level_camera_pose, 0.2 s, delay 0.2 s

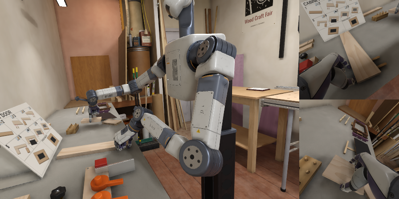R -482 328 1139, -17 98 -3, -18 0 98, 50, tips 15 2 125, 15 90 126, 7 45 63, -10 42 56, -22 41 51. L -163 371 722, -7 94 33, 98 0 20, 19, tips 15 -23 125, 15 -70 125, 6 -44 74, -10 -40 66, -22 -39 60. Base. Camera 386, -1 18 98, 100 8 0
R380582535483598497482500598050t500500500i500500500m500500500r500500500l500500500 L459593430493594533598500520019t500500500i500500500m500500500r500500500l500500500 B500500500

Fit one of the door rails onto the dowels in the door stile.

R388579529484598494463500593035t501533497i502468496 L459593430493594533598500519020t499501500
